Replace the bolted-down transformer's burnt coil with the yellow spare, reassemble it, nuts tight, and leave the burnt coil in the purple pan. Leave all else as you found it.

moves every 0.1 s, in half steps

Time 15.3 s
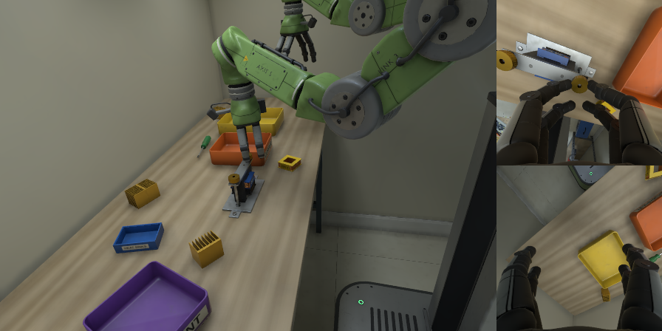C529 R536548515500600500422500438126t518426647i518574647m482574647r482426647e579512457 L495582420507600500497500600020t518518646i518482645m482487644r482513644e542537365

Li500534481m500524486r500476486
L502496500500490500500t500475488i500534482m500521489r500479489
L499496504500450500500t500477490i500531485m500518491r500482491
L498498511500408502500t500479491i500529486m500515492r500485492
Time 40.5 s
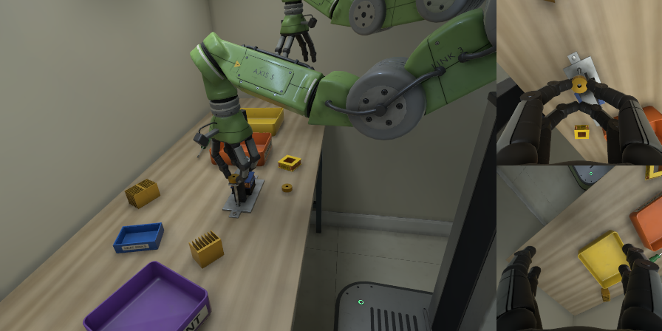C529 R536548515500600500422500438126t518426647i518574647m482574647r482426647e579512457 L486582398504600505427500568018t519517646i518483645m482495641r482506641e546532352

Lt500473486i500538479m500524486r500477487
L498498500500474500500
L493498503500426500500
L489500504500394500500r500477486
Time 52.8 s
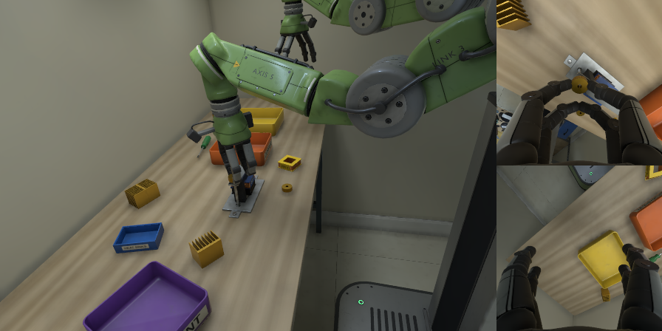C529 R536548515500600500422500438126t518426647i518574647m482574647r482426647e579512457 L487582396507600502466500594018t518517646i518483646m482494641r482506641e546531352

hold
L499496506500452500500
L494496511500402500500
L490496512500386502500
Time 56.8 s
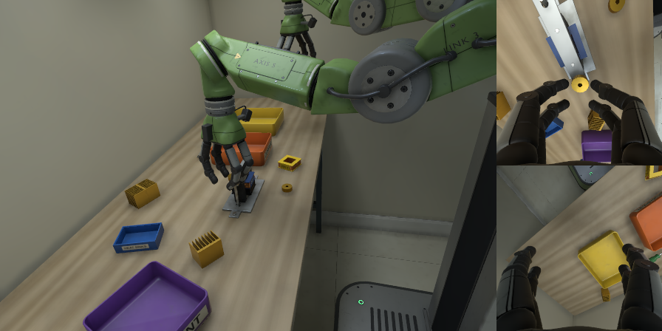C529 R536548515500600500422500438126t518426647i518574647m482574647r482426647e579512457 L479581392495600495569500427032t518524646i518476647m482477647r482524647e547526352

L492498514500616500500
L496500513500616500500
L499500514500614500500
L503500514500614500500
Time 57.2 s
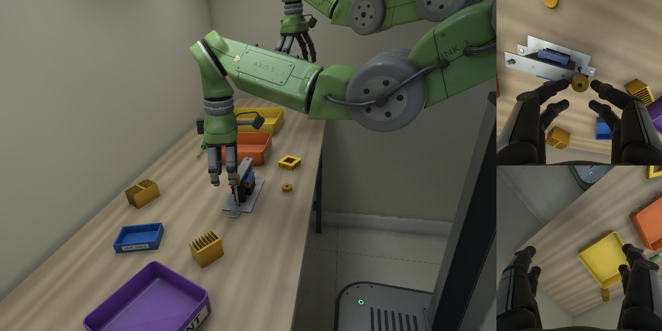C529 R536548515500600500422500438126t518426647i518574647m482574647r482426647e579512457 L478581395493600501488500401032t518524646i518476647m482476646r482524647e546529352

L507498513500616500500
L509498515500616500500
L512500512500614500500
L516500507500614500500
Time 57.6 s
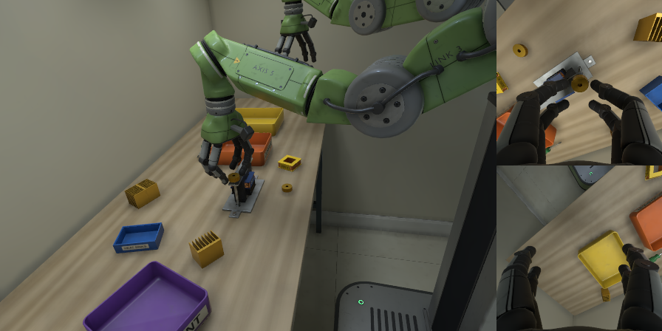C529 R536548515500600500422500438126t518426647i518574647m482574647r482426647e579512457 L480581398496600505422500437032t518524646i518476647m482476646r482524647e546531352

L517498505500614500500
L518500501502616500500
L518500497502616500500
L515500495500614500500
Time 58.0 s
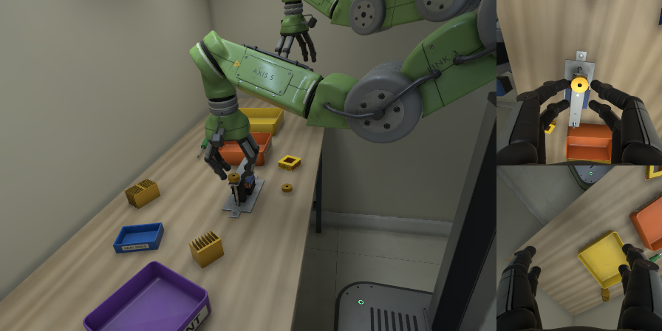C529 R536548515500600500422500438126t518426647i518574647m482574647r482426647e579512457 L484581399502600507405500530032t518524646i518476647m482476646r482524647e546533352

L515500491500614500500t500498500i500503500m500503500r500497500
L516502487500614500500t500492500i500509500m500508500r500491500
L512500486500606502500t500498500i500503499m500502500r500497499
L506498491500566500500t500493498i500511497m500510497r500489497
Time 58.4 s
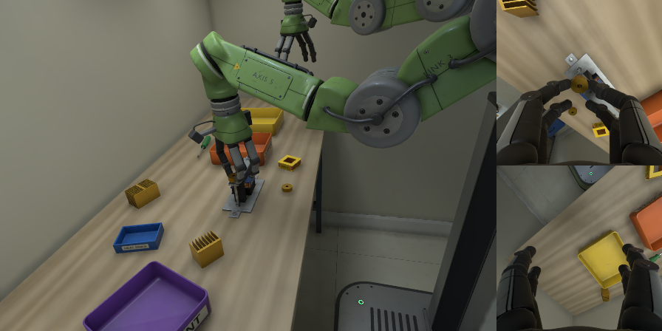C529 R536548515500600500422500438126t518426647i518574647m482574647r482426647e579512457 L487582397506600503455500589023t518520647i518481647m482481646r482518646e546535352

L503498495500524500500t500488495i500519492m500518493r500482492
Lt500483493i500525489m500524490r500477490e493520505
Lm500517492
Lt500484494i500525489m500512495r500489495
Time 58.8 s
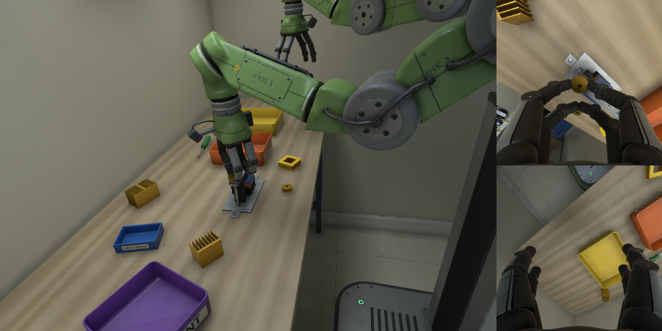C529 R536548515500600500422500438126t518426647i518574647m482574647r482426647e579512457 L487582396506600503459500591018t518517645i518483646m482494642r482505641e546536353

L500498500500492500500
L497498505500452500500
L492498510500408500500
L490498510500390500500
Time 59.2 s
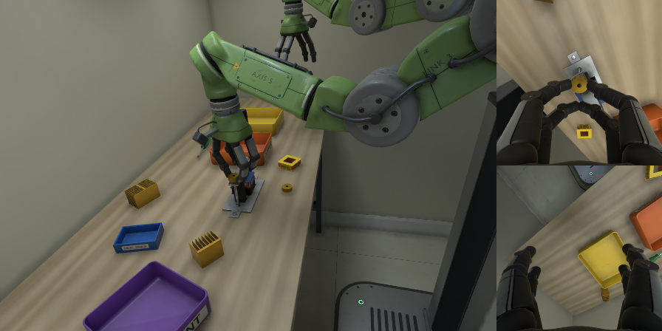C529 R536548515500600500422500438126t518426647i518574647m482574647r482426647e579512457 L486582398505600505422501563018t518517646i518483646m482494642r482506642e546535353

L487498507500388500500
L484498503500388502500
L486498501500388502500
L485498497500386500500
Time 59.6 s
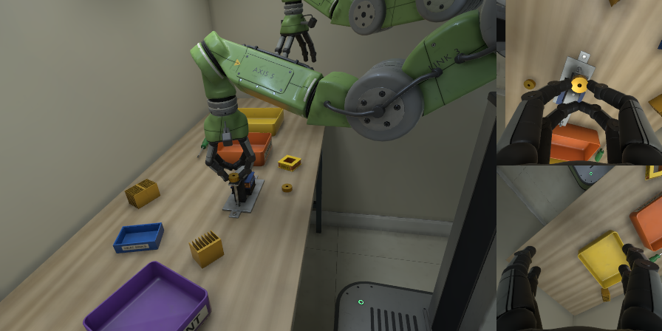C529 R536548515500600500422500438126t518426647i518574647m482574647r482426647e579512457 L482582399499600506402500483018t518517646i518483646m482494642r482506642e546532352

L484498493502386500500
L488498490500388500500
L490498488500388500500
L491500485500388500500
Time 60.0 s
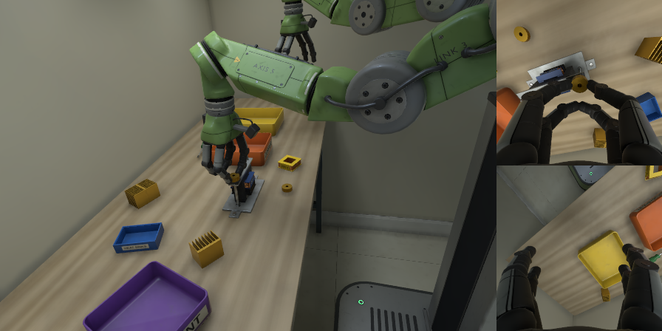C529 R536548515500600500422500438126t518426647i518574647m482574647r482426647e579512457 L479582397494600504449500414018t518517646i518483646m482494642r482506642e546530352

L495498483500386500500
L499498482500386500500
L503500481500388500500
L505498483500388500500
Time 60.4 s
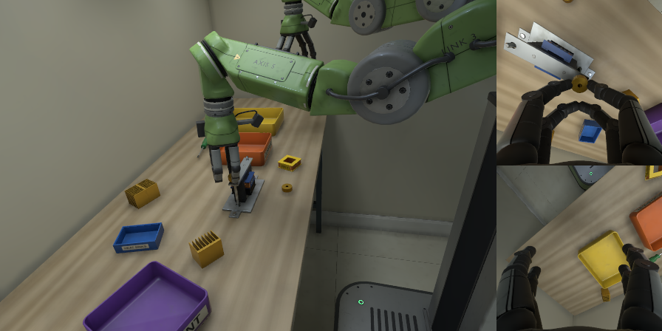C529 R536548515500600500422500438126t518426647i518574647m482574647r482426647e579512457 L479582393494600498532500405018t518517646i518483646m482494642r482506642e547526352

L509498484500386500500
L512500486500386500500
L514500489500388500500
L517498491500388500500
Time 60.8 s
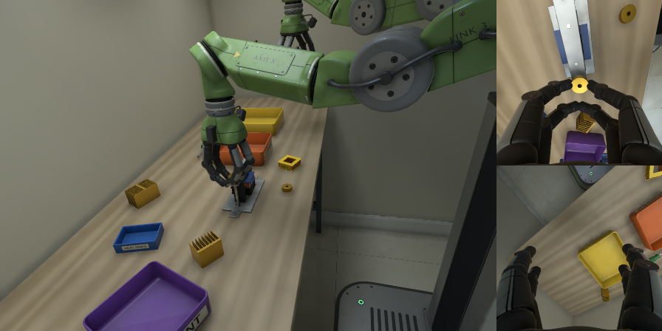C529 R536548515500600500422500438126t518426647i518574647m482574647r482426647e579512457 L481582391497600494588500452018t518517646i518483646m482494642r482506642e547522352

L517498495500386500500
L518500499500386500500
L519498503500386502500
L517498505500386500500
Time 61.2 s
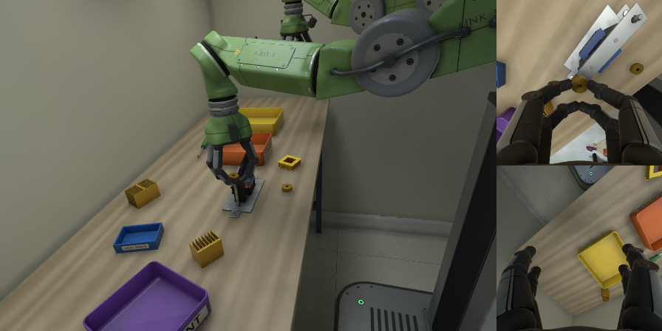C529 R536548515500600500422500438126t518426647i518574647m482574647r482426647e579512457 L485582390503600494589500546018t518517646i518483646m482494642r482506642e547517351

L514498510500386500500t500488495i500519492m500508496r500491496
L512500512500388500500t500496499i500507498m500503499r500497499
L508500513500396500500t500501500i500499500m500499500r500501500
L505498507500434500500i500499500m500499500r500501500
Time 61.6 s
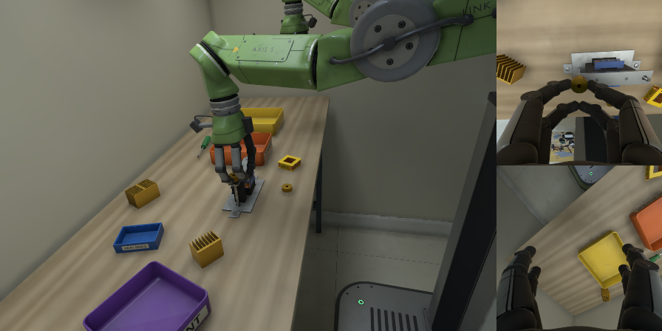C529 R536548515500600500422500438126t518426647i518574647m482574647r482426647e579512457 L487581393507600498530500595021t518519646i518481647m482493643r482507642e547512352

L502498500500484500500t500502500i500499500m500498500r500502500
L499500492500546500500t500502500i500499500m500498500r500502500
L493498487500594502500t500506500i500496500m500492501r500508501
L491496485500614500500t500505500i500495500m500488503r500511503
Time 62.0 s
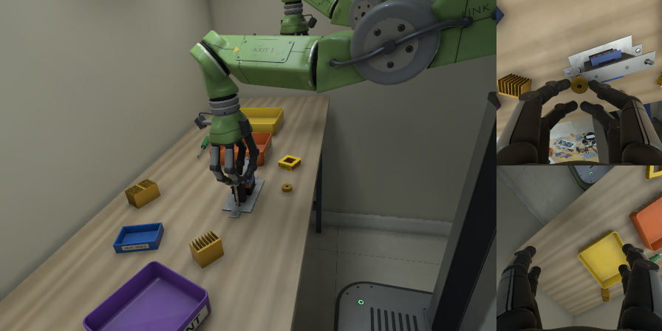C529 R536548515500600500422500438126t518426647i518574647m482574647r482426647e579512457 L486581392505600495567500574028t518523646i518479647m482488643r482511643e547513352

L490498488500618500500t500502500m500488503r500512503
L486498490500618500500i500498500m500491502r500509503
L484500493500616500500m500494501r500506502
L483500497500616500500
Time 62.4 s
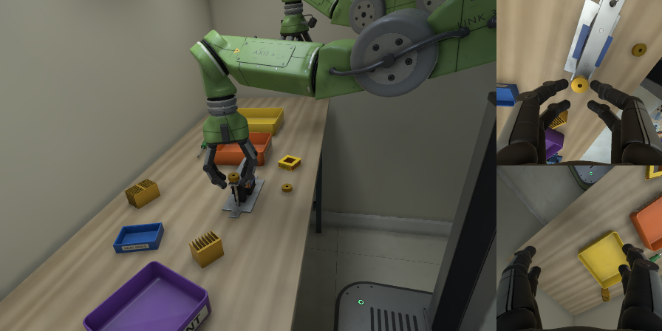C529 R536548515500600500422500438126t518426647i518574647m482574647r482426647e579512457 L483581390500600493600500505032t518524646i518476647m482478646r482522646e547517352

L484498503500618500500m500498501
L487498507500618500500r500501500
L489500508500618500500r500501500
L490498510500616500500
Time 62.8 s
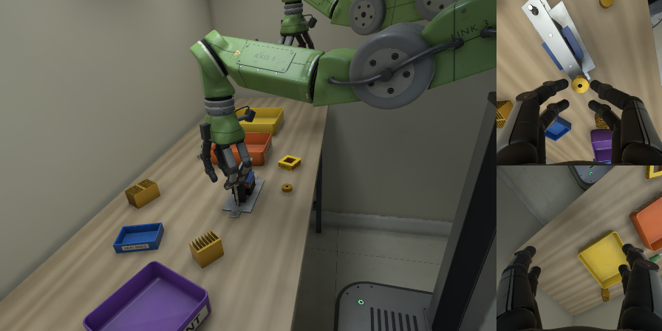C529 R536548515500600500422500438126t518426647i518574647m482574647r482426647e579512457 L479581392494600496558500418032t518524646i518476647m482476647r482523646e547521352

L492498514500616500500
L499500514500618500500
L501500516500618500500
L505498515500618500500
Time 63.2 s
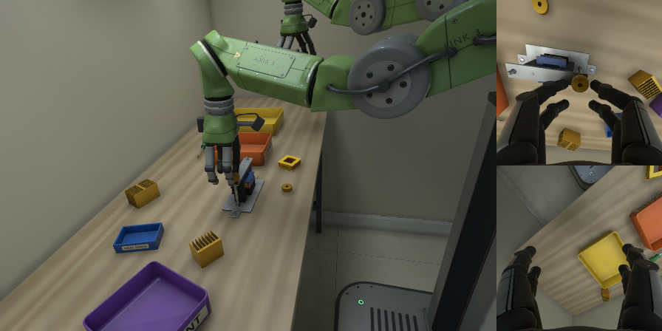C529 R536548515500600500422500438126t518426647i518574647m482574647r482426647e579512457 L478581396493600501473499404032t518524646i518476647m482476647r482524646e547524352

L508498513500616500500
L512500510502616500500
L516502509502618500500
L516502507500618500500
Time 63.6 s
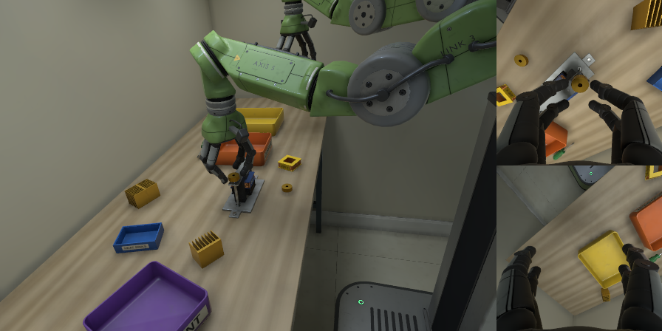C529 R536548515500600500422500438126t518426647i518574647m482574647r482426647e579512457 L481582399498600506408500461032t518524646i518476647m482476647r482524646e547527352

L517500503500616500500t500498500i500503500m500503500r500497500
L518500499500616500500t500492500i500509500m500508500r500492500
L517500495500610502500t500499500i500503500m500502500r500498500
L511498494500568500500t500493498i500511497m500511497r500490497
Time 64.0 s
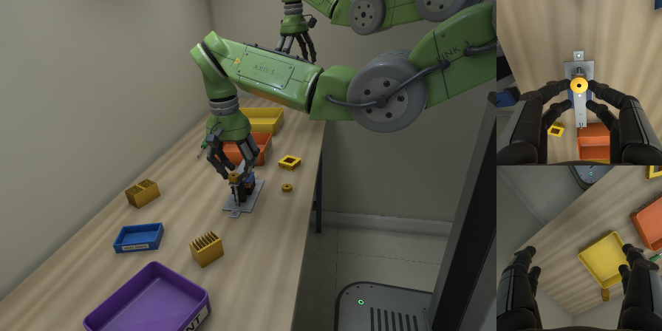C529 R536548515500600500422500438126t518426647i518574647m482574647r482426647e579512457 L485582399503600506409500540023t518520646i518480647m482481647r482519646e547529352

L505498495500524500500t500497500i500501500m500504500r500497500
Lt500501500m500504500r500496500
Lm500502501r500498501
Lt500495498i500509497m500505498r500495498
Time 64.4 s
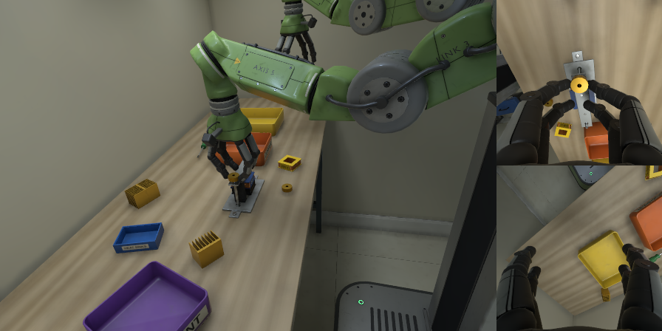C529 R536548515500600500422500438126t518426647i518574647m482574647r482426647e579512457 L485582399503600506410500545023t518520646i518481647m482486646r482514646e547529352

Lt500488496i500518493m500514494r500486494
L500500498t500482493i500526488m500521489r500479489
L500500498r500483492
Lt500483494i500526489m500514494
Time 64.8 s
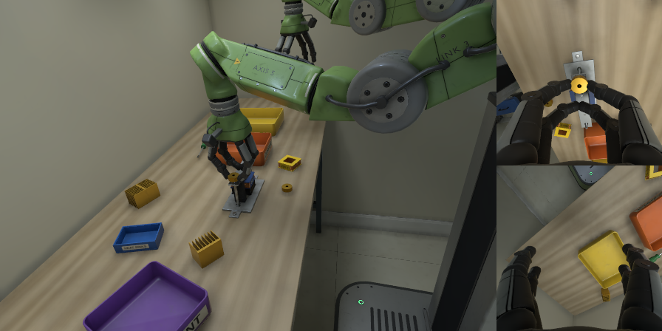C529 R536548515500600500422500438126t518426647i518574647m482574647r482426647e579512457 L485582399503600506410500544018t518517646i518483646m482495643r482506642e547529352

Lm500513494
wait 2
L494500499500452500500
L488500500500404500500
L486500499502386500500
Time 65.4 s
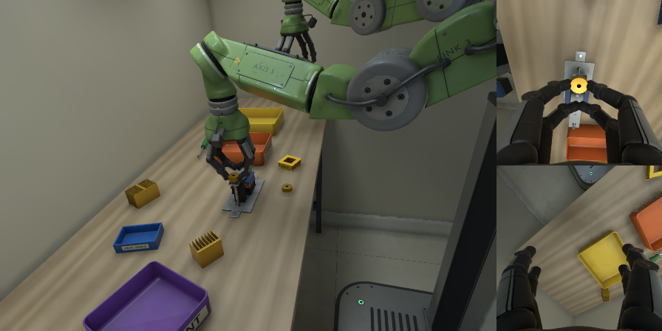C529 R536548515500600500422500438126t518426647i518574647m482574647r482426647e579512457 L483582399501600506401500510018t518516646i518482647m482495643r482506642e546528352

L485500495502386500500
L486500492500386500500
L488500488500386500500
L489502486500388500500
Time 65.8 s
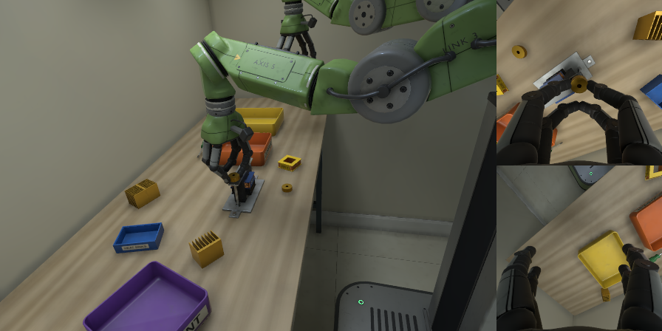C529 R536548515500600500422500438126t518426647i518574647m482574647r482426647e579512457 L480582398495600505428500430018t518517646i518482647m482495643r482506642e547525352

L493500485500386500500
L495500483500386500500
L499500482500386500500
L503500481500386502500
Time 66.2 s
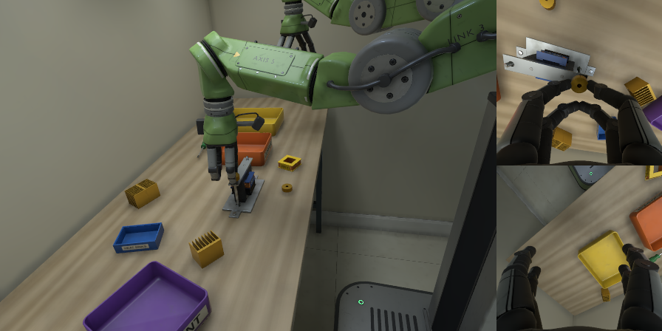C529 R536548515500600500422500438126t518426647i518574647m482574647r482426647e579512457 L478582395494600500495500400018t518517646i518483647m482495643r482506642e547522352

L505500483500386502500
L509500484500386500500
L512500486502386500500e500490500
L514500489500386500500
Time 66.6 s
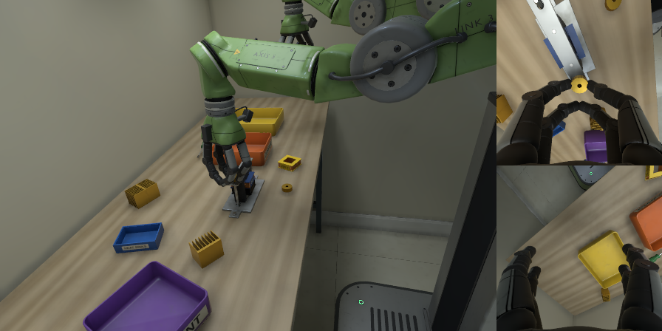C529 R536548515500600500422500438126t518426647i518574647m482574647r482426647e579512457 L480582391496600494580500440018t518517647i518483647m482495643r482506642e547519352

L515498493500386500500e500492500
L517496495500386500500e500496500
L516494499500386500500t501483492i499525489e500500500
L517494503500386500500e500502500
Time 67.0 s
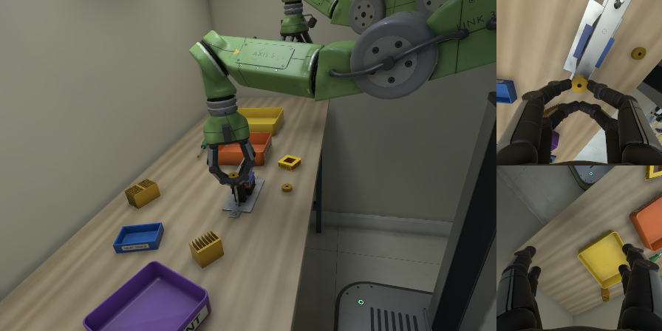C529 R536548515500600500422500438126t518426647i518574647m482574647r482426647e579512457 L484581390502600493598500522018t518517647i518483647m482495643r482506642e547517352

L516494507500386502500e500500500
L514494510500386502500e500500500
L510494510500394500500e498496500
L505496505500434500500
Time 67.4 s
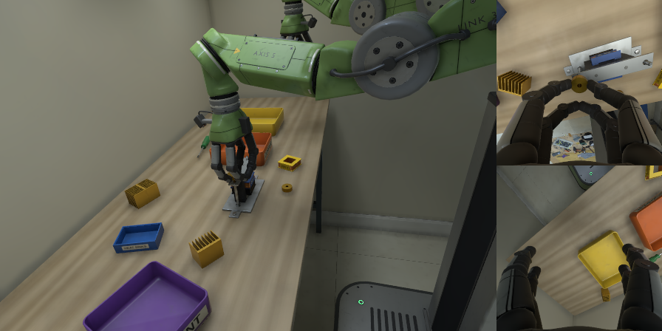C529 R536548515500600500422500438126t518426647i518574647m482574647r482426647e579512457 L487580392506600496548500587018t518517646i518483647m482495643r482506642e547517352

L502496502500476500500
hold
hold
L509484494502508500500
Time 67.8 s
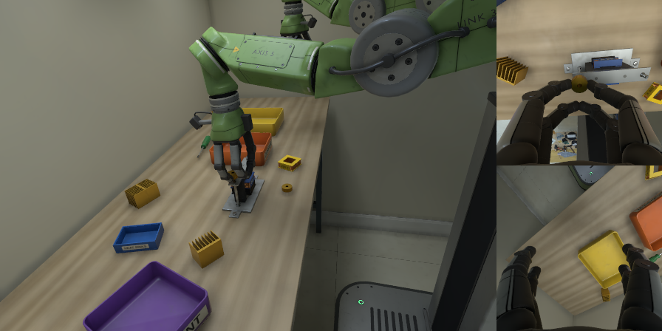C529 R536548515500600500422500438126t518426647i518574647m482574647r482426647e579512457 L487580393506600497539500592018t519517646i518483647m482495643r482506642e547517352

Re500498500 L521472490502518500500e517508491
L551482478500544500500
L579502467500570500500
L585530464500574498500
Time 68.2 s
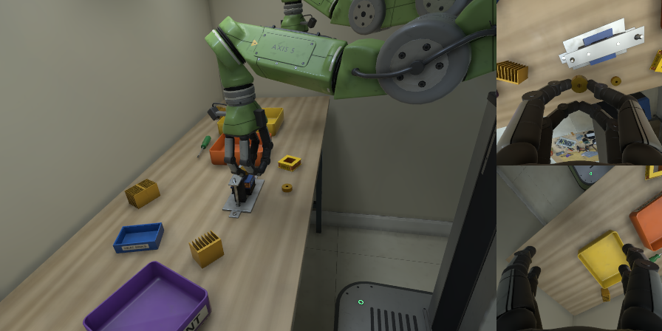C529 R536548515500600500422500438126t518426647i518574647m482574647r482426647e579512457 L497577389505600496566500575018t519517646i518483647m482495643r482506642e556519346

L575556468498566498500
L556574475498550498500
L536580485499532496500t500487494i500519492m500510495r500490495
L517570493500516498500t500496499i500507498m500503499r500497499
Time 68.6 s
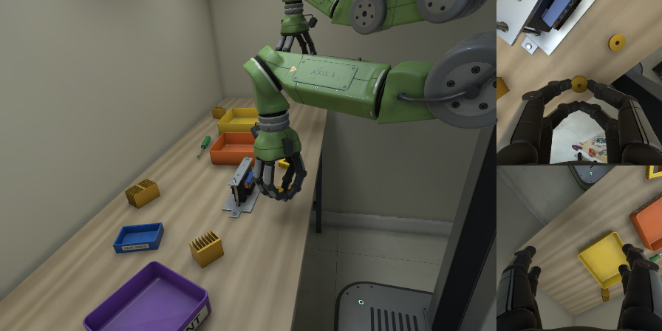C529 R536548515500600500422500438126t518426647i518574647m482574647r482426647e579512457 L510592383504600493589499545018t519517646i518483647m482495643r482506642e566525339

L506556497t500501500i500499500m500499500r500501500
L504538497t500501500i500499500m500499500r500501500
L504522497t500501500i500498500m500498500r500502500
L502508498t500502500i500498500m500498500r500502500
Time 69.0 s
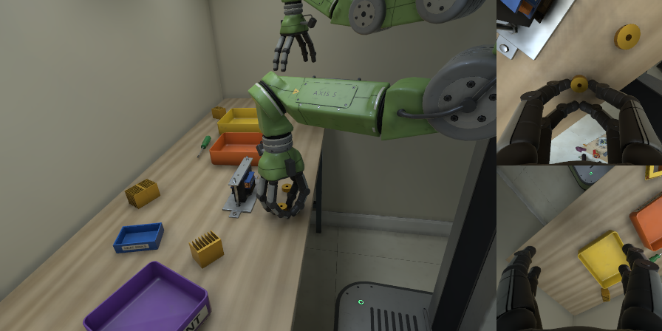C529 R536548515500600500422500438126t518426647i518574647m482574647r482426647e579512457 L510601383504600492590499543023t519519647i518481647m482493643r482508643e566528339

Lt500505500i500495500m500492501r500508501
Lt500507500i500492500m500486502r500513502
Lt500505500i500492500m500486503r500513503
Lt500501500i500492500m500490502r500510502
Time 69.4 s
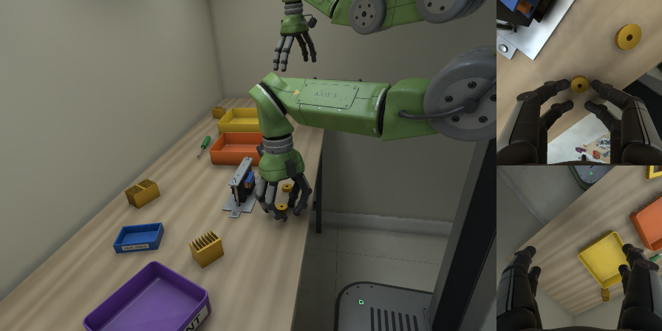C529 R536548515500600500422500438126t518426647i518574647m482574647r482426647e579512457 L510601383504600493590500543033t519526647i518476646m482481645r482519645e566528339

L502498498m500494501r500506502
L502480498
L500456500t500503500i500496501m500495501r500505501
L492430510502508500500t500504500i500499500m500495500r500505500
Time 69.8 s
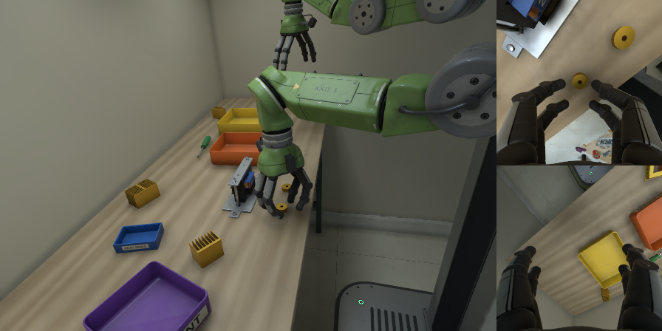C529 R536548515500600500422500438126t518426647i518574647m482574647r482426647e579512457 L510598383504600493590499543038t519525647i518471646m482476646r482524647e566527338

L481414520502518500500
L464412535504532499500i500501500
L450426550506544499500m500499500
L434452563506556501500
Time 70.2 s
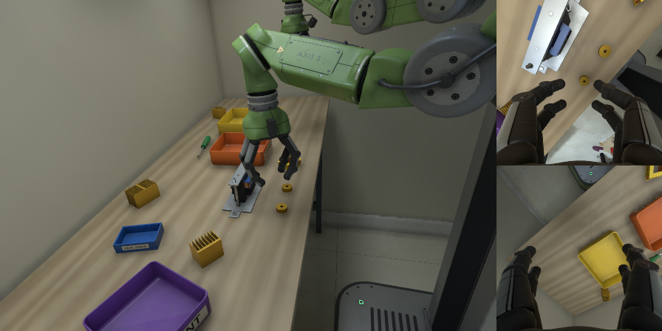C529 R536548515500600500422500438126t518426647i518574647m482574647r482426647e579512457 L504580389503600495597499525042t519529647i518471647m482472646r482529647e559522344

L428480570506566501500
L433504567506562501500
L446520557507552503500
L469534532505530503500
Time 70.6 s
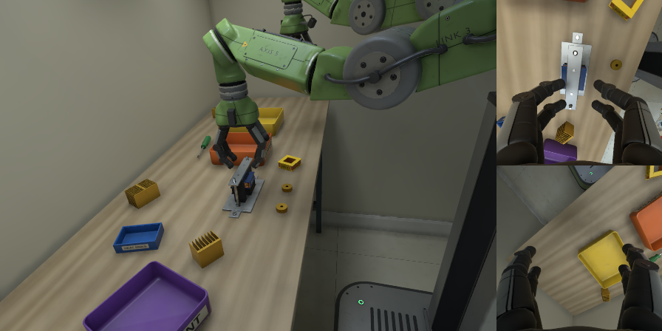C529 R536548515500600500422500438126t518426647i518574647m482574647r482426647e579512457 L489578404502600498598498480042t519529647i518471647m482471646r482529647e545522356

L491540508t500497500i500503500m500502500r500497500
L503536495t500491500i500509500m500508500r500492500e503524495
L503526495502500502500t500488500i500512500m500511500r500488500
L502514498t500489500i500512500m500511500r500488500
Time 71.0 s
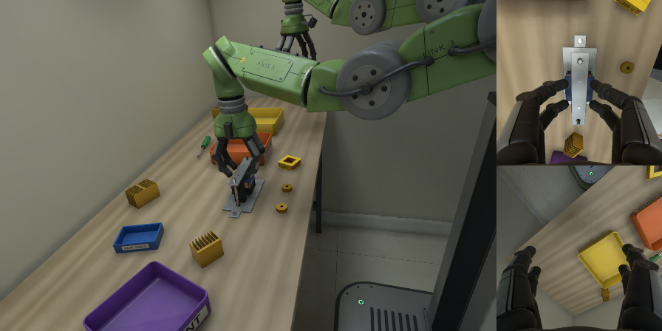C529 R536548515500600500422500438126t518426647i518574647m482574647r482426647e579512457 L487586407501600500596499471027t519521647i518478647m482477646r482523647e545527357

Lt500495500i500506500m500504500r500495500
Lt500498499i500503499m500501500
Lt500488495i500517493m500515494r500484494
L502498498t500478490i500530485m500529486r500471486e500488500
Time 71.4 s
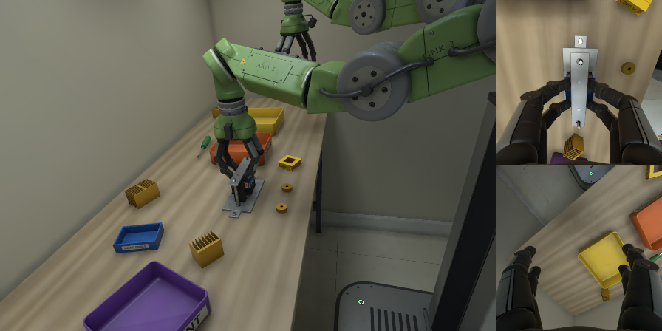C529 R536548515500600500422500438126t518426647i518574647m482574647r482426647e579512457 L487586407500600500596500472022t519518647i518481647m482480646r482519647e545527357

L502480498t500472486i500539478m500537480r500463479e500482500
L502458498e500482500
L502450498
L502450498i500537479
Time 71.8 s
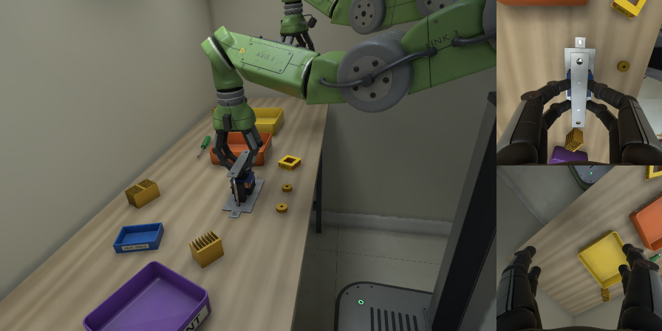C529 R536548515500600500422500438126t518426647i518574647m482574647r482426647e579511457 L487581407500600500596500471019t519517646i518482646m482482646r482517646e545523357

L502468498
hold
hold
hold
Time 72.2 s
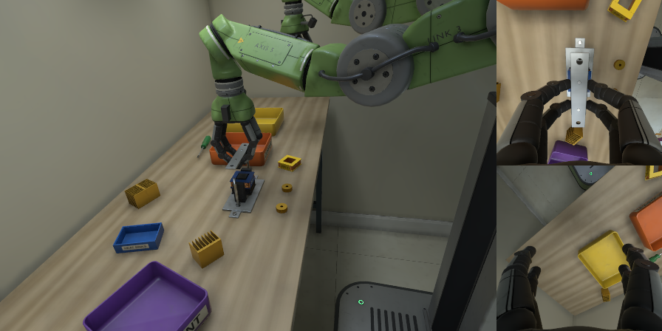C529 R536548515500600500422500438126t518426647i518574647m482574647r482426647e579512457 L487576407500600500596500472019t519517646i518482646m482482646r482517646e545521357

L504498479
L510498455
L517498428
L521496407502500500500
